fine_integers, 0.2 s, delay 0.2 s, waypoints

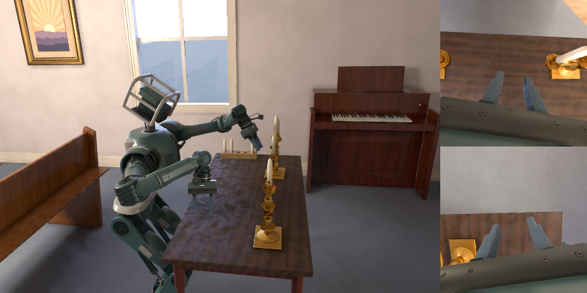R 367 -390 232, 5 -30 -95, -98 -19 1, 47. L 547 119 319, 49 -10 -86, -21 -98 0, 35. Base. Camera 661 -1538 930, -18 92 -34, 98 18 -3
36733,-38963,23207,22539,-18552,3427,4712,54657,11923,31900,29652,-3121,8018,3547,0,0,0

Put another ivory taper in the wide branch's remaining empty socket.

36732,-38923,23219,22501,-18614,3370,4712,53982,22164,30544,29882,-2504,7956,3547,-18,-1,-3
